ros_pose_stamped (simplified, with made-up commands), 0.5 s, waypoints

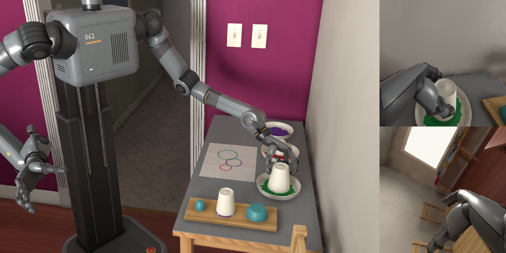R 419 -409 251, 98 17 5, 18 -95 -25, 96, tips 17 -13 122, 29 106 123, 6 107 125, -18 107 121. L 674 332 77, 41 -46 -78, -75 -66 -1, 68, tips 17 -5 124, 27 -90 125, 6 -88 125, -13 -41 66. Base. Camera 1260 -703 813, -64 63 -44, 70 71 0
right_pose: {position: {x: 0.4189, y: -0.4087, z: 0.2511}, orientation: {x: -0.687, y: 0.028, z: -0.709, w: 0.156}}
right_gripper: {position: 0.0960}
right_thumb: {thumb_x: 0.0168, thumb_y: -0.0127, thumb_z: 0.1219}
right_index: {index_x: 0.0291, index_y: 0.1060, index_z: 0.1235}
right_middle: {middle_x: 0.0056, middle_y: 0.1070, middle_z: 0.1246}
right_ring: {ring_x: -0.0180, ring_y: 0.1068, ring_z: 0.1211}
left_pose: {position: {x: 0.6737, y: 0.3324, z: 0.0775}, orientation: {x: 0.860, y: -0.391, z: 0.300, w: 0.134}}
left_gripper: {position: 0.0678}
left_thumb: {thumb_x: 0.0172, thumb_y: -0.0047, thumb_z: 0.1238}
left_index: {index_x: 0.0275, index_y: -0.0896, index_z: 0.1250}
left_middle: {middle_x: 0.0056, middle_y: -0.0885, middle_z: 0.1246}
left_ring: {ring_x: -0.0131, ring_y: -0.0406, ring_z: 0.0663}
base: {forward: 0.0000, left: 0.0000, turn_left: 0.000}

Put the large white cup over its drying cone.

right_pose: {position: {x: 0.4188, y: -0.4094, z: 0.2513}, orientation: {x: -0.687, y: 0.028, z: -0.709, w: 0.156}}
left_pose: {position: {x: 0.6730, y: 0.3324, z: 0.0777}, orientation: {x: 0.860, y: -0.391, z: 0.300, w: 0.134}}
left_gripper: {position: 0.0595}
left_thumb: {thumb_x: 0.0163, thumb_y: -0.0067, thumb_z: 0.1238}
left_index: {index_x: 0.0270, index_y: -0.0809, index_z: 0.1249}
left_middle: {middle_x: 0.0056, middle_y: -0.0844, middle_z: 0.1243}
left_ring: {ring_x: -0.0134, ring_y: -0.0406, ring_z: 0.0655}
base: {forward: 0.0001, left: 0.0000, turn_left: -0.001}
